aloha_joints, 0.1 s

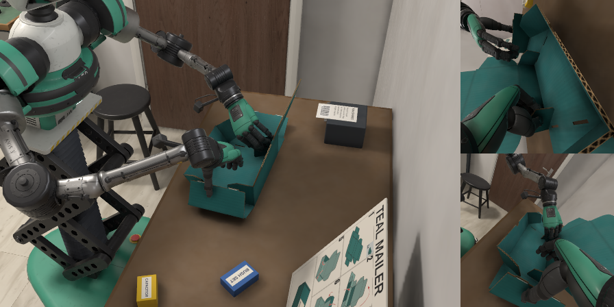R joints 69 40 -56 84 100 -75 -54, 537 -99 90, 0 9 -100, 4 99 9, 83, tips 16 -3 125, 21 95 126, 4 96 126, -12 93 122, -28 94 107. L joints 43 40 -44 108 37 -53 -35, 583 112 41, 61 20 -77, -32 95 -1, 0, tips 13 -38 123, 21 -52 126, 5 -49 124, -12 -49 120, -27 -49 109. Torso joints 227. Base. Camera 869 -902 861, -27 73 -63, 94 33 -2
[0.748, 0.701, -0.773, 1.885, 0.654, -0.917, -0.602, 0.00, 0.013, -0.038, 0.123, 0.021, -0.052, 0.126, 0.005, -0.049, 0.124, -0.012, -0.049, 0.120, -0.027, -0.049, 0.109, 1.210, 0.690, -0.978, 1.464, 1.747, -1.313, -0.935, 0.87, 0.016, -0.003, 0.125, 0.021, 0.095, 0.126, 0.004, 0.096, 0.126, -0.012, 0.093, 0.122, -0.028, 0.094, 0.107, 0.227, 0.000, 0.000, 0.000]

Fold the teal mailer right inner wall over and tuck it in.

[0.747, 0.693, -0.785, 1.862, 0.669, -0.911, -0.616, 0.00, 0.019, -0.071, 0.107, 0.019, -0.031, 0.116, 0.005, -0.044, 0.121, -0.012, -0.049, 0.119, -0.027, -0.050, 0.109, 1.163, 0.673, -0.913, 1.461, 1.829, -1.261, -0.975, 0.92, 0.015, -0.006, 0.124, 0.021, 0.098, 0.126, 0.004, 0.099, 0.125, -0.012, 0.099, 0.122, -0.028, 0.099, 0.105, 0.226, 0.000, 0.000, 0.000]
